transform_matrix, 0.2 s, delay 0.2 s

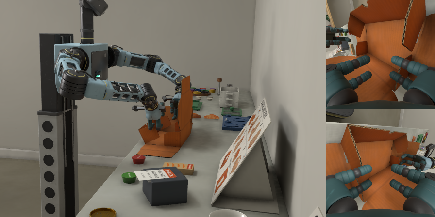R 430 -88 101, 5 74 -67, -6 67 74, 33, tips 19 -23 109, 19 26 111, -19 26 111, -19 -26 111. L 473 79 86, 1 -74 -68, 0 68 -74, 37, tips 19 26 111, 19 -26 111, -19 -26 111, -19 27 111. Base. Camera 856 -1765 502, -23 95 -19, 97 24 2
right matrix: -0.997 -0.060 0.051 0.430 -0.002 0.670 0.742 -0.088 -0.079 0.740 -0.668 0.101; gripper: 0.033; thumb: 0.019 -0.023 0.109; index: 0.019 0.026 0.111; middle: -0.019 0.026 0.111; ring: -0.019 -0.026 0.111
left matrix: -1.000 0.001 0.005 0.473 -0.003 0.676 -0.737 0.079 -0.004 -0.737 -0.676 0.086; gripper: 0.037; thumb: 0.019 0.026 0.111; index: 0.019 -0.026 0.111; middle: -0.019 -0.026 0.111; ring: -0.019 0.027 0.111
base: 0.000 0.000 0.000

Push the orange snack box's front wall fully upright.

right matrix: -1.000 0.001 -0.004 0.460 -0.002 0.668 0.744 -0.087 0.004 0.744 -0.668 0.074; gripper: 0.038; thumb: 0.019 -0.029 0.112; index: 0.019 0.027 0.111; middle: -0.019 0.027 0.111
left matrix: -1.000 -0.002 0.000 0.474 -0.001 0.669 -0.743 0.079 0.002 -0.743 -0.669 0.085; index: 0.019 -0.027 0.111; ring: -0.019 0.035 0.115
